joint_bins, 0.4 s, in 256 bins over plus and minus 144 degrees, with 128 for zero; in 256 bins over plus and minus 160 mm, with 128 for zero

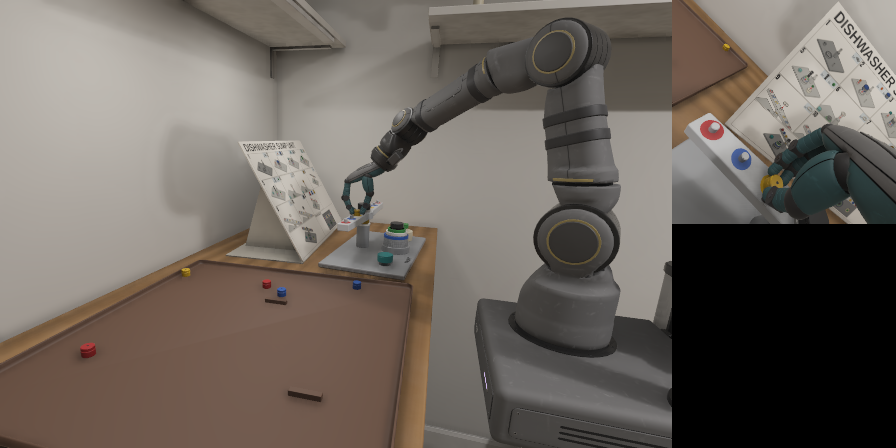R joints 22 4 -17 111 34 38 -54, 444 -209 119, 0 0 -100, 100 -10 0, 10, tips 13 27 104, 20 50 105, 5 50 105. Torso joints 475. Base. Camera 265 622 283, 26 -94 -23, -96 -27 3

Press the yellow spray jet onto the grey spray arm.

128 128 128 128 127 129 129 0 128 128 128 128 128 128 128 128 128 128 128 128 128
